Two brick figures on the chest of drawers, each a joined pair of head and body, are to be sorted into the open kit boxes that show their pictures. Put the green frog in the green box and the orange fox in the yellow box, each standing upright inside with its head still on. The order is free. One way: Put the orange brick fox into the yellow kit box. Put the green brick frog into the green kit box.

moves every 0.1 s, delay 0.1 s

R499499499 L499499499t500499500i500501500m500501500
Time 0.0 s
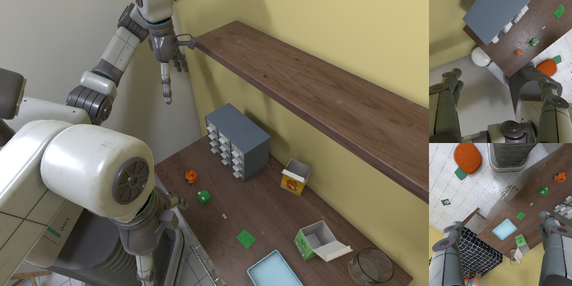C550 R469603279500600500517500599126t500425646i512574647m488574647e410563205 L463598389500600500483500401126t500575645i512426647m488426647e421583461

R503502502500497497500t500506500i500494500m500494500 L497501497500499500500t500494500i500506500m500506500
R510507507499492493500t500512500i500489500m500489500 L494505495500496500500t500488500i500512500m500512500e505504499
R519514514499488489500i500489500m500489500 L490511492500494500500t500488500i500512500m500512500e506508500
R529520520499486486500t500510499i500490499m500490499 L488515489500494500500t500490500i500511500m500511500e506508500
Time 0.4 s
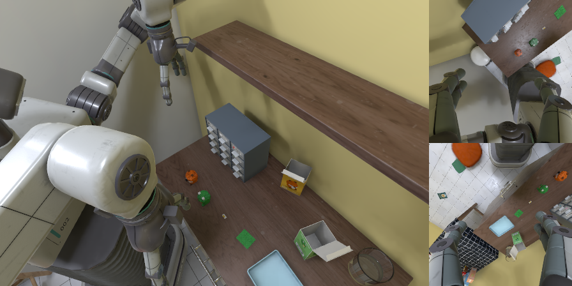C550 R473606281507600499509500600115t500433646i512566647m488566647e411563205 L462600388500600500487500401115t500567646i512435647m488435647e421583461

R535524523500486486500t500507500i500489500m500489500 L486518486500494500500t500493500i500511500m500511500e508509499
R538527526501485485500t500506500i500489500m500489500 L483522483500493500500t500495500i500511500m500511500e508509499
R539528526502485485500t500505500i500495500m500495500 L482524482500492500500t500495500i500511500m500511500
R540528526502485485500t500506500i500496500m500496500 L481524482500492500500t500494500i500511500m500511500
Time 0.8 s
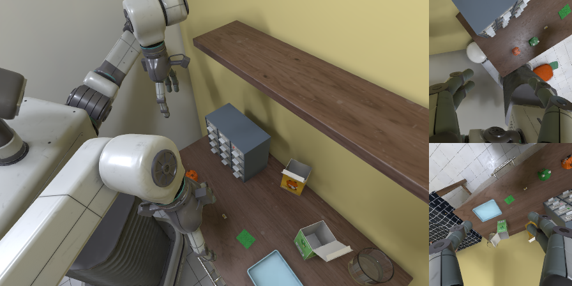C550 R489617292527596503488500599094t500442646i512553647m488553647e418567209 L456609382500600500497500400093t500558646i512448647m488448647e424587462

R540527526503485485500t500503500i500500499m500500499e521517509 L481523482500493500500t500493500i500511500m500511500
R540527525504485486500t500499500i500496500m500496500e519519507 L482522483500493500500t500492500i500511500m500511500
R538527524505485486500t500499500i500498500m500498500e518521506 L484520485500493500500t500491500i500511500m500511500
R535525522506486486500t500502500i500499500m500499500 L487517487500494500500t500491500i500505500m500505500
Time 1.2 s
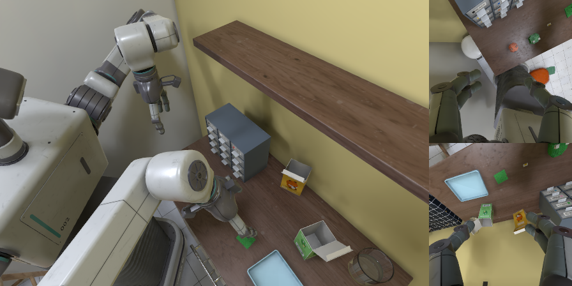C550 R504628302542590513469500595088t500446646i512551646m488551646e427574213 L449618375500600500507500400075t500551646i512459647m488459647e425588461

R530520518506486487500t500505500i500497500m500497500 L489513489500495500500t500491500i500505500m500505500
R521515512506488489500t500503500i500499500m500499500 L490510491499495500500t500491500
R511507506504492492500t500502500i500498500m500498500 L493505495499496500500t500500499i500502500m500502500
R503502501502496496500t500501500i500501500m500501500 L496501498t500497499i500505499m500505499
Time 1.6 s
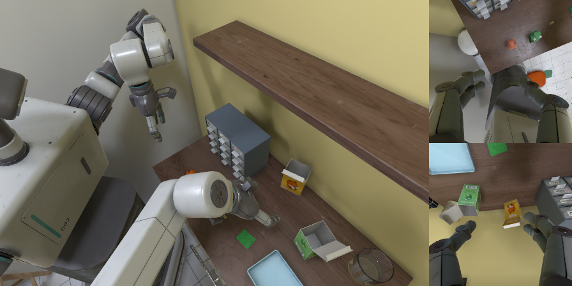C550 R517637311552580530450500587083t500448646i512549647m488549647e433583214 L445625371500600500515500401058t500540646i512465647m488465647e427587460

Lt500497500i500501500m500501500
Lt500497500i500501500m500501500
Lt500494500i500503500m500503500
Lt500499500i500499500m500499500
R499498499 Lt500498500
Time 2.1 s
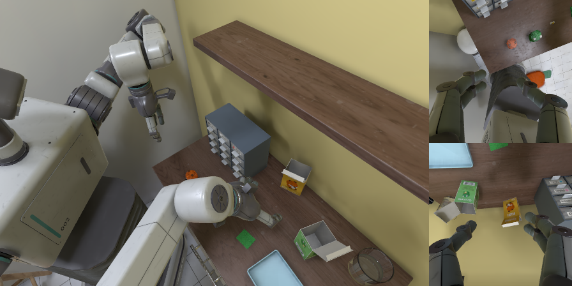C550 R519638312553578533447500585083t500449646i512549647m488549647e433585213 L445626370500600499517499401050t500536645i512469647m488469647e427588460

R499497499 L498497498
hold
hold
R499498499
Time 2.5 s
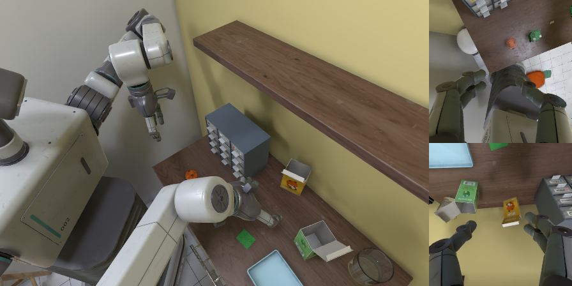C550 R519637312553578533447500585083t500449646i512549647m488549647e433585213 L444625370500600499517499401050t500535645i512467647m488467647e427587460

R499503499e505519497 L499502499e509510497
R500512499e513551493 L500510499501500501500e522531495
R501523498501500501500e519575492 L501520499e532550492
R501528498e520583494 L502525498e534559490
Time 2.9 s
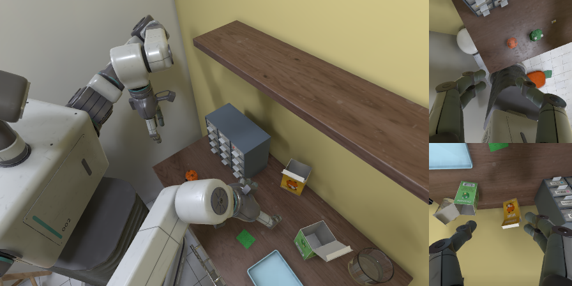C550 R518641312553578533447500585083t500449646i512549647m488549647e435594211 L444629370499600500517500401050t500535645i512467647m488467647e431593459

R500521499e517575498 L501521499e533556489
R497513500e515565503 L496515500e531551487
R495502500e512550506 L494506500500500499500e527539486
R495495500e507531507 L495499500499500498500e516521489
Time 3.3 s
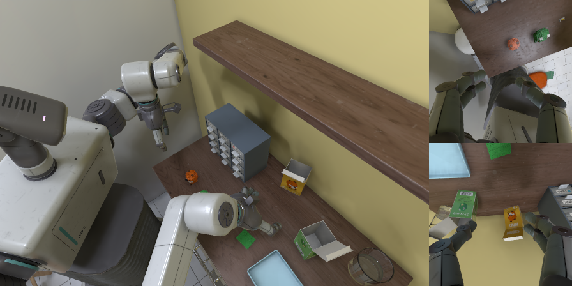C550 R519651311553578534447499585083t500449646i512549647m488549647e442626210 L445638370499600500517500401050t500535645i512467647m488467647e445617455

R497496500499500499500e503513505 L497497499
hold
hold
L500500499
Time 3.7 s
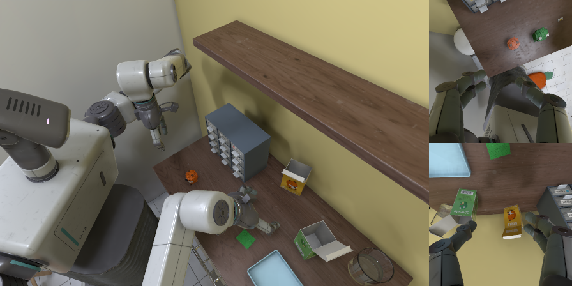C550 R518649312554578533447501585083t500449646i512549647m488549647e444634211 L444637370501600499517499401050t500535645i512467647m488467647e449622453

R502502501502499499500 L502502498501498500500
R507505506504495496500 L505508496501494500500e498498502
R514511512505491493500 L509515493500490501500e496499503
R522517519506488491500 L515522491500488500500e500505500
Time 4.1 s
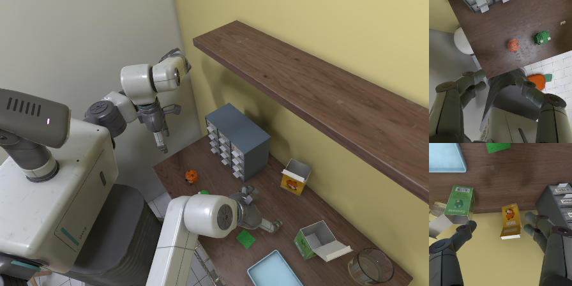C550 R521651314555574538443500582083t500449646i512549647m488549647e444635211 L446640369500600500523500403050t500535645i512467647m488467647e448621453

R528522524508487490500 L519529490500487500500e503511498
R532524526509487490500 L522533488500486500500e505512496
R530523526509487490500 L521532488500486500500e506511495
R527520525510487491500 L519530489500486499500e506510495
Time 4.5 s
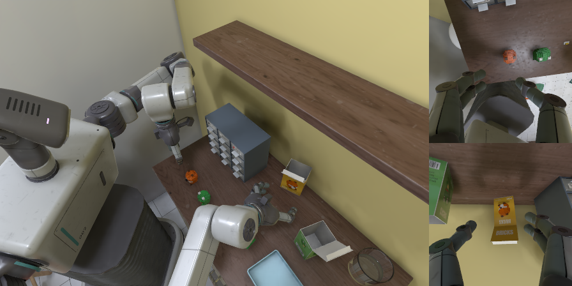C550 R534661325555562557428500570083t500449646i512549647m488549647e445644215 L455654365499600500542501409051t500535645i512467647m488467647e449624453

R522517520509489493500 L513524492500489499500
R517512516506493495500 L507519495500492500500
R510507511503496497500 L503512497500495500500
R503502505502498498500 L500505499
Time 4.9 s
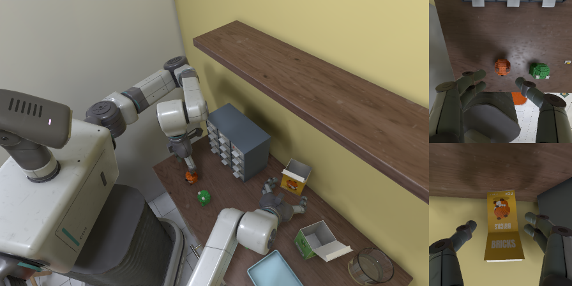C550 R543668334551550570419499559083t500449646i512549647m488549647e447651222 L461664362499600501555501417051t500535645i512467647m488467647e451628452

R499499500501500499500
hold
hold
R507504512500499500500 L500510498500498499500
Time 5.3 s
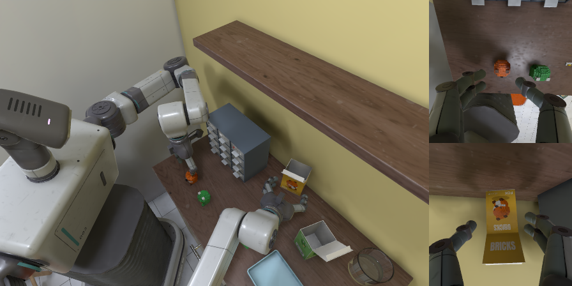C550 R543668335551549571419500558083t500449646i512549647m488549647e447652224 L461665362499600501556501417051t500535645i512467647m488467647e451629452

R515510524499499500500 L500521497499496499500
R518514530 L500526499499497499500
R518515528 L499525500
R514512521 L498520499
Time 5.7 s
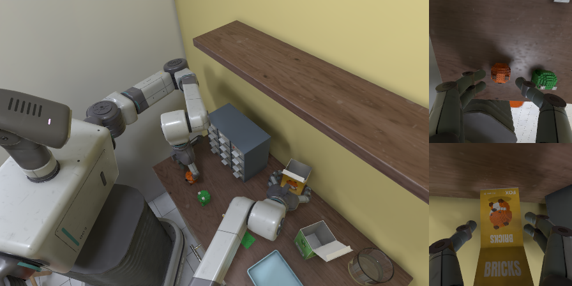C550 R549673343550550571418500557083t500449646i512549647m488549647e451652234 L462673361500600500559500419051t500535645i512467647m488467647e449631453

R509508514 L498514499
R504502506 L499506499
hold
hold
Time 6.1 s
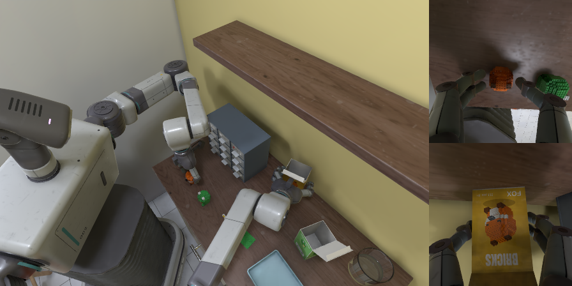C550 R554677350550550571418500557083t500449646i512549647m488549647e453652243 L462680362500600500559500419051t500535645i512467647m488467647e448634453

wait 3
R498499500
hold
R498498500
hold
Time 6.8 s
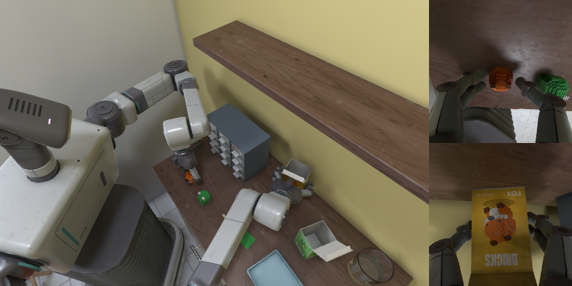C550 R554677351550550571418500558083t500449646i512549647m488549647e453652243 L462680362500600500559500419051t500535645i512467647m488467647e448634453

hold
Rt500505500i500495500m500495500 Lt500495500i500505500m500505500
hold
Ri500495500m500495500 Lt500495500i500505500m500505500
Rt500502500i500495500m500495500 Lt500495500i500505500m500505500
Rt500502500i500495500m500495500 Lt500495500i500505500m500505500
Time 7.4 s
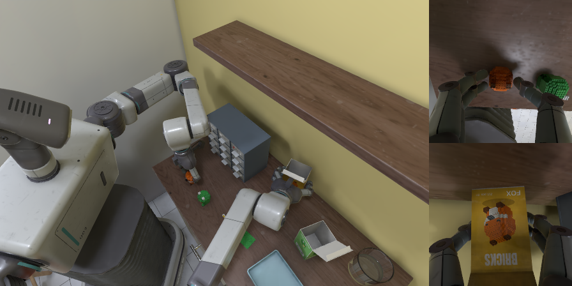C550 R554677351550550571418500558076t500453646i512546647m488546647e453652243 L462680362500600500559500419043t500531646i512471647m488471647e448634453

Ri500495500m500495500 Lt500495500i500505500m500505500
Rt500503500i500495500m500495500 Lt500499500i500501500m500501500
Rt500498500i500495500m500499500 Lt500495499i500503499m500503499
Rt500502500i500498500m500498500 Lt500492497i500505498m500506498
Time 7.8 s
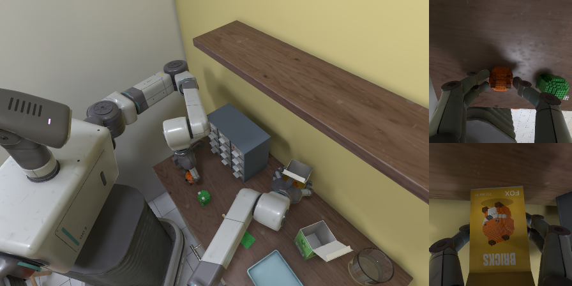C550 R554677351550550571418500558069t500454646i512541647m488541647e453652243 L461680362500600500559500419037t500528646i512474647m488474647e448633453

Rt500506500i500497500m500496500 Lt500490497i500507498m500507498
Rt500511499i500495499m500493499
Rt500510499 Li500507498m500508498
R496496498t500510499i500493499m500492499 L499495499500499500500
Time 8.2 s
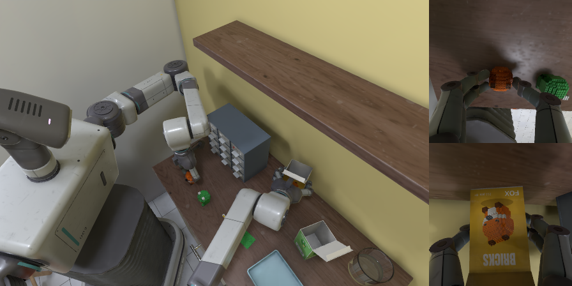C550 R554677351550550571418500558067t500455646i512540647m488540647e453652243 L462680362500600500559500419035t500527645i512474646m488474647e448634453

R492492497i500492499 L499490500500498501500
R489488496498497501500 L501485499497494503500
R488487494494493504500 L504484498494486505500
R485484491490489506500 L508481497490479507500
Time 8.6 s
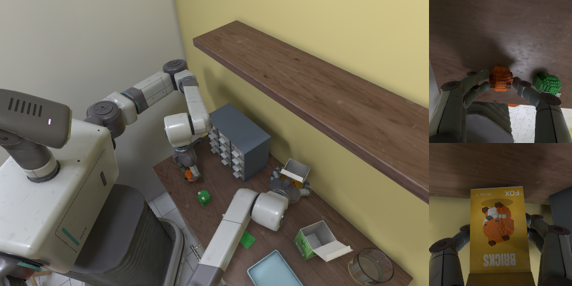C550 R551674349547552571417500555067t500456645i512539646m488540646e453651241 L462676361497600496565499424035t500527645i512475646m488474646e448633454

R480482487487485507500 L512478495486475509500
R475478484484483508500 L515473493483473508500e480494513
R472475483483482508500 L517470492482474506500e479492513
R470474482483482506500 L517468491482475505500e480493512
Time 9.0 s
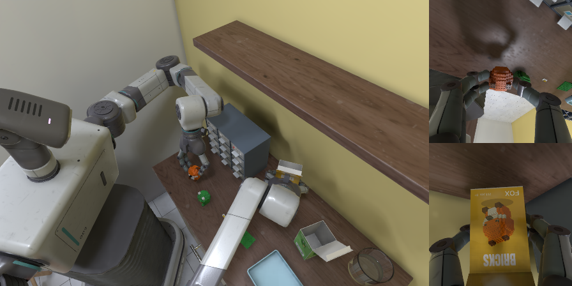C550 R542667343526570566407501536066t500456645i512539646m488540646e456639239 L468666359492596473588494453035t500527645i512475646m488474646e440631459

R470475480482482505500 L519467490481475505500
R470474480482482504500 L520466489481476503500
R470474481481482503500 L520465489481476502500
R470475481481483501500e501470508 L520464489480477502500
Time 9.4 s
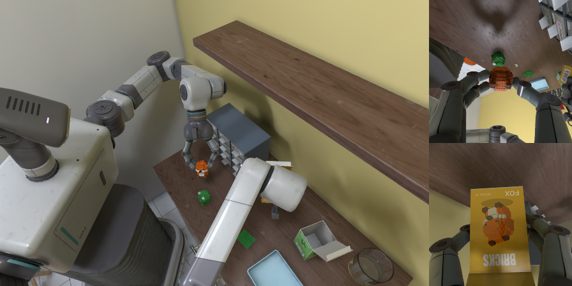C550 R529657335506586550400501510066t500456645i512539646m488540646e456627240 L477652354502584446599492491035t500527645i512475646m488474646e432628464

R470476481481483500500e500471507 L521465488480479501500
R470476481481482499500e499474507 L521465487480480500500
R470477481481482498500 L520465486479480499500
R472478483482482497500 L518469487480481498500
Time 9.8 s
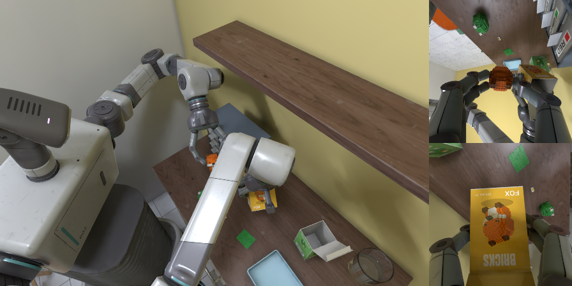C550 R517648326497597524401501483066t500456645i512539646m488540646e456615241 L487637349521565427597495524035t500527645i512475646m488474646e426627466

R475480485483484496500 L514478488482484497500
R480485489485486496500e496479505 L510488488486488497500
R485489492487487495500e496476507 L508498486492493497500
R491493495490490496500e496482506 L505503488
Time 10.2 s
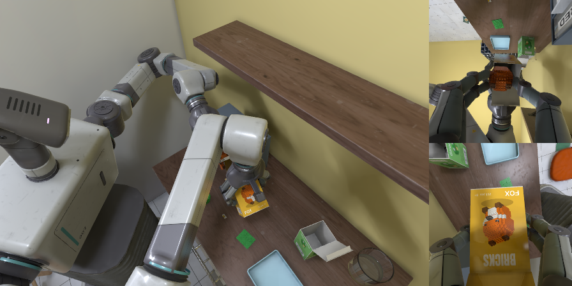C550 R507641320501600500408501461066t500456645i512539646m488540646e454606241 L494629344540545420589500545035t500527645i512475646m488474646e422626467

Re498490505
L499499498
hold
R498498499
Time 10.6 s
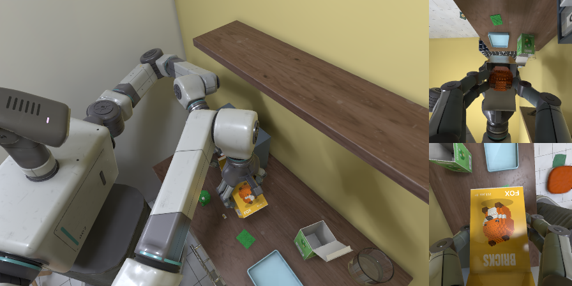C550 R506640319504600494411501455066t500456645i512539646m488540646e453600242 L495630342541544420589499546035t500527645i512475646m488474646e425626467

hold
L499499498
L503500493501500501500
L506502487502500502500
L507505485
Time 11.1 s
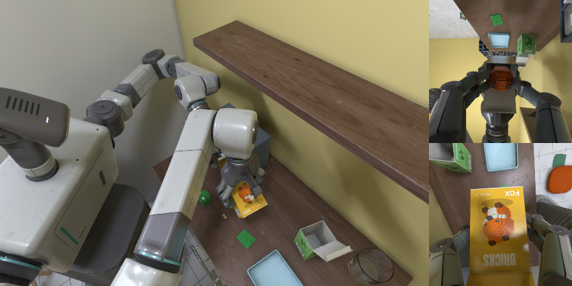C550 R506640319504600494411501455066t500456645i512539646m488540646e453600242 L496630341541545420589499545035t500527645i512475646m488474646e427627466

L506506485
L504505489
L502503492
L500501495
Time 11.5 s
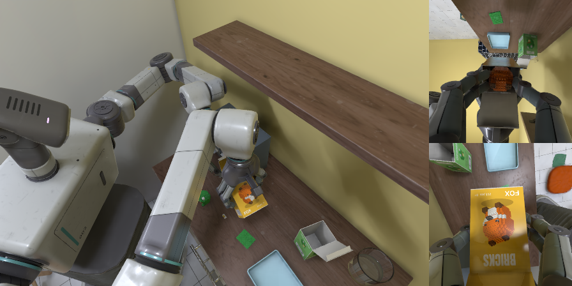C550 R506640319504600494411501455066t500456645i512539646m488540646e453600242 L499633335540546421589500545035t500527645i512475646m488474646e435629462

hold
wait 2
Lt500495499i500503499m500504499
Lt500499500i500501500m500501500
Lt500501500i500499500m500499500
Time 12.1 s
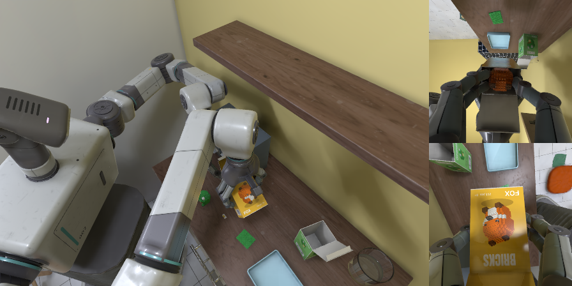C550 R506640319504600494411501455066t500456645i512539646m488540646e453600242 L499633334540546421589500545036t500527645i512474646m488474647e436629461

Lt500502500i500498500m500498500
Lt500502500i500498500m500497500
Lt500503500i500497500m500497500
Lt500505500i500495500m500494500
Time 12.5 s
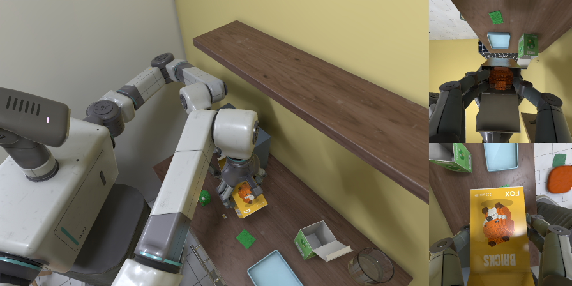C550 R506640319504600494411501455066t500456645i512539646m488540646e453600242 L499633334540546421589500545040t500529646i512472646m488472647e436629462

Li500495500
Lt500504500
hold
Lt500503500
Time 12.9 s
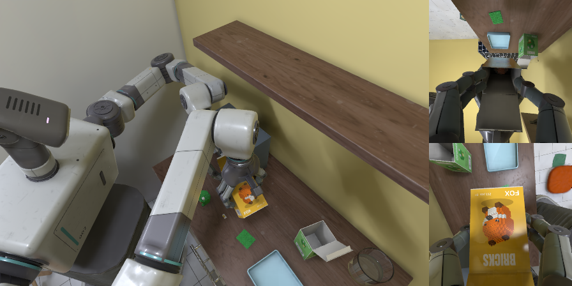C550 R506640319504600494411501455066t500456645i512539646m488539646e453600242 L499633334540546421589500545049t500533646i512468646m488467647e436629462

Lt500501500i500499500
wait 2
L495494506
L492489513
L495483513498499499500
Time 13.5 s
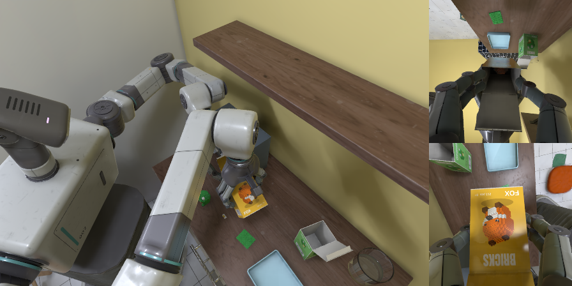C550 R506640319504600494411501455066t500456645i512539646m488539646e453600242 L499633335540546421589500545051t500535646i512467646m488467647e435629462

L500479507496499499500
L504480498
L505484492498500500500
L503490490
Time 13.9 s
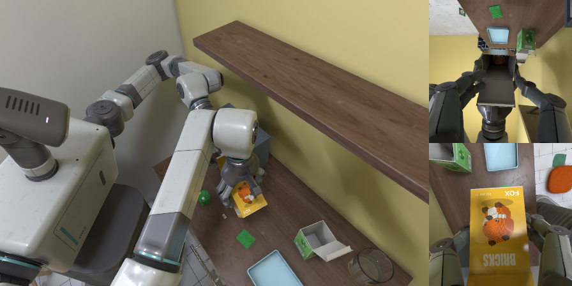C550 R506640319504600494411501455066t500456645i512539646m488539646e453600242 L498626339541543420589501546051t500535646i512467646m488467647e432628464

L502492493
L500494496
hold
hold
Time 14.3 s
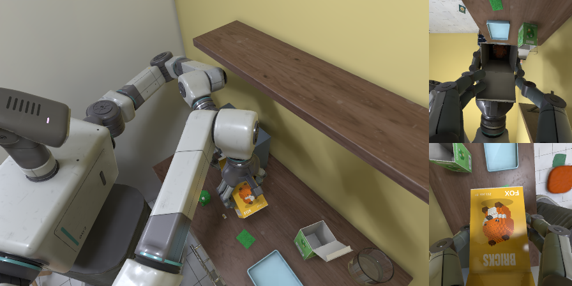C550 R506640319504600494411501455066t500456645i512539646m488539646e453600242 L500622336541542419589502546051t500535646i512467646m488467647e436628462

hold
R499499499501501500500 L498499500
R503502501505506502500 L496502504
R509505504511511504500 L493504509501499500500
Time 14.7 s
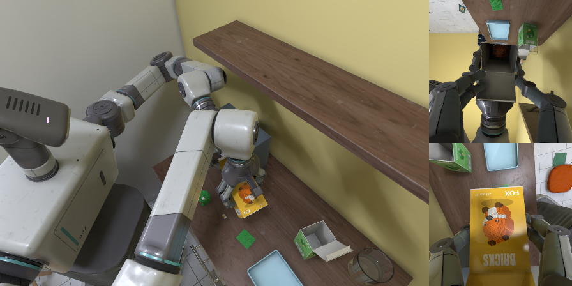C550 R506640319503600496410501456066t500456645i512539646m488539646e453600242 L500622336541542419589502546051t500535646i512467646m488467647e436628462

R516510508515515505500 L491507511504499501500
R523515512518518505500 L490511510507499503500
R529519516520520504500 L486518506512499506500
R533522518521522503500 L483524503516498508500
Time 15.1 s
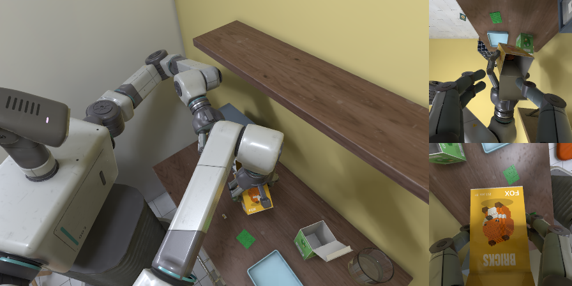C550 R514646325497598519402501479066t500456645i512539646m488539646e454607241 L496627341541549423588501548051t500535646i512467646m488467647e431627464

R534524519522522501500e505528500 L481527500517498509500e518497491
R533524520522521499500e503528497 L479529499518498510500
R533524521521520497500e502530498 L479529498519498510500
R533525521521520496500e501532499 L480529498519498510500
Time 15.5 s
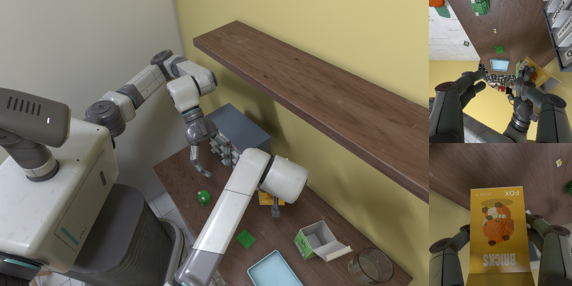C550 R530656335506587548401500511066t500456645i512539646m488539646e456618240 L488641341534573440586501551051t500535646i512467646m488467647e437626461

R533525521521520494500 L481528498519498510500
R532526521520521492500 L481527497520498511500
R529526520519521491500 L482526496521498512500
R525522517518519490500 L484524496521498512500
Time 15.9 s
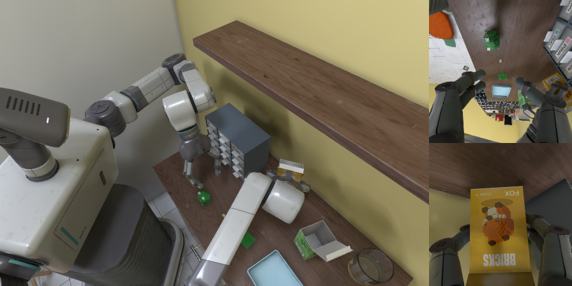C550 R543666343526571565407500537066t500456645i512539646m488539646e456632240 L481652341524589461585501553051t500535646i512467646m488467647e450626452

R516518512514515491500 L486520496519498511500
R507514509509510493500 L488516496517499510500
R501510506505505496500 L491511497515499509500
R500509504 L494506498513499508500
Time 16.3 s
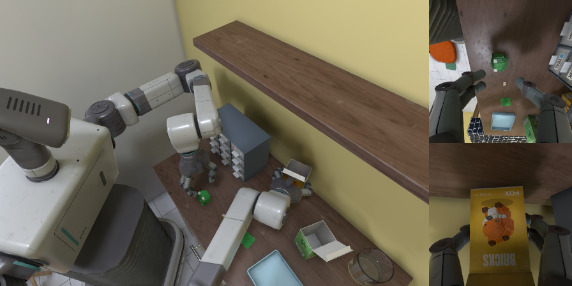C550 R552676350549552570418500557066t500456645i512539646m488539646e455643240 L475663340506599491583500555051t500535646i512467646m488467647e464625438

L496502498508499505500
hold
hold
hold
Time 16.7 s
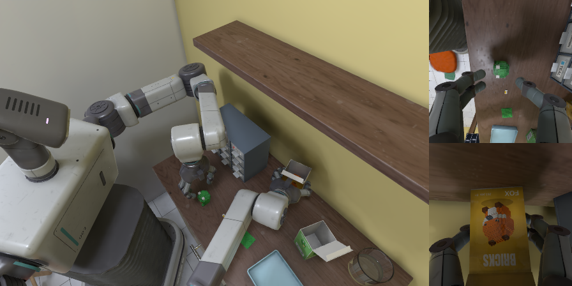C550 R553677350550551570418500558066t500456645i512539646m488539646e455646241 L473665340500600500583500556051t500535646i512467646m488467647e468625431

Rt500505500i500496500m500496500
R498500499t500501500i500500501m500500501
Rt500499500i500501500m500501500
Rt500498500i500502500m500502500
Rt500498500m500502500
Rt500497500i500503500m500503500
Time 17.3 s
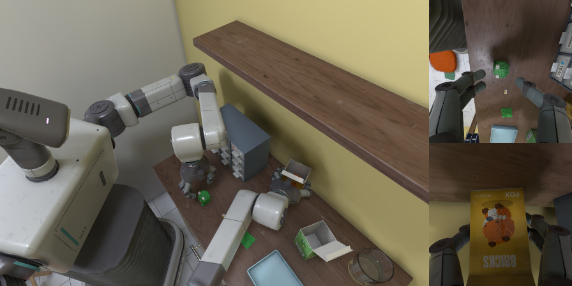C550 R553678350550551570418500558070t500454645i512541647m488541647e455646241 L474665340500600500583500556051t500535646i512467646m488467647e468625431

Rt500494500i500508500m500508500
Rt500495500
Rt500498500
hold
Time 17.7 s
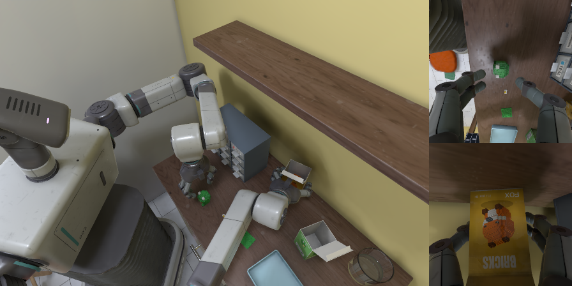C550 R552678350549551570418500558081t500449646i512547647m488547647e455646241 L474665340500600500583500556051t500535646i512467646m488467647e468625431

R495495495e500496496
R490491488e498495485
R483485478500501500500 Le501499498
R475482469500503500500
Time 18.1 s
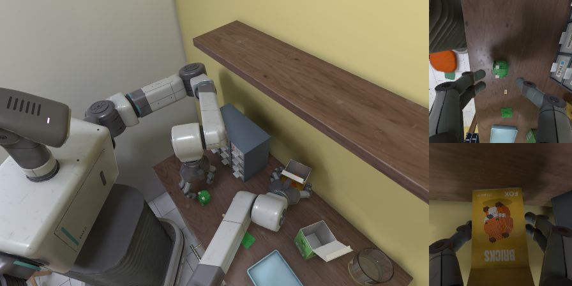C550 R551676348550551570418500558083t500449645i512549647m488549647e454644237 L474665340500600500583500556051t500535646i512467646m488467647e468625431

R470481463500508500500
R465488461500514500500
R466493458501518499500
R470496454501520499500
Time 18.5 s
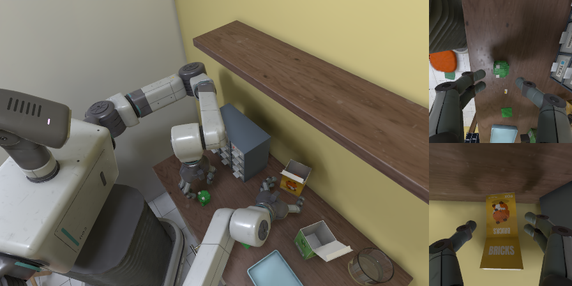C550 R541670335556552565424500565083t500449645i512549647m488549647e446647220 L473664340500600500583500556051t500535646i512467646m488467647e468624431

R477496448500520499500
R485495445500520499500
R494495445501518500500
R503494446501516500500
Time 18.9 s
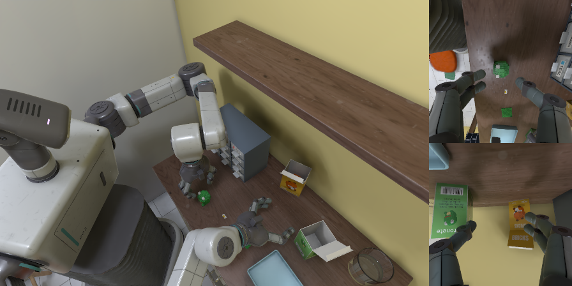C550 R530668311575550544449501586083t500449645i512549647m488549647e434655206 L473664340500600500583500556051t500535646i512467646m488467647e468624431

R510494458500513499500
R514499475499510499500
R512502489500506500500
R506500497
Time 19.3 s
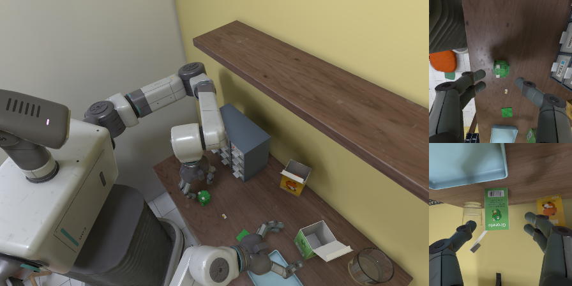C550 R534667292582549529467500594083t500449645i512549647m488549647e429656201 L473664339500600500583500556051t500535646i512467646m488467647e468624431

hold
hold
hold
hold
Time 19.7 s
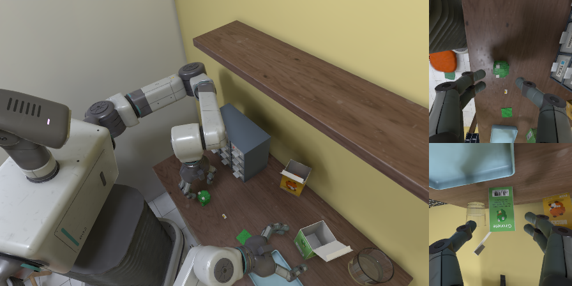C550 R536667292582549527468500595083t500449645i512549647m488549647e429656202 L474665340500600500583500556051t500535646i512467646m488467647e468624431

hold
R499499501 L499499501
R499499501
hold
L499499500
hold
R501500501t500505500i500497500m500497500 L499501500
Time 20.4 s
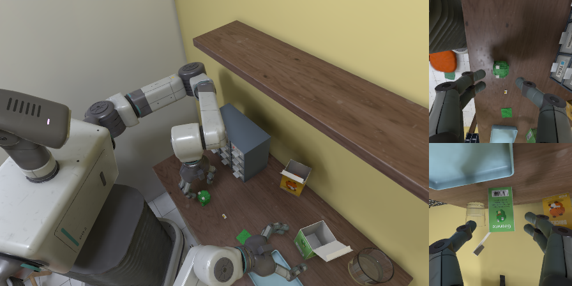C550 R536667292583549527468500595083t500449645i512549647m488549647e430656202 L474665340500600500583500556051t500535646i512467646m488467647e468624431

R512505504500499499500t500507500i500495500m500495500 L500511499500499500500
R524511507500498499500i500495500 L501522499500498500500
R530516510t500503500i500495500m500495500 L500527499
R529516510 L500525500
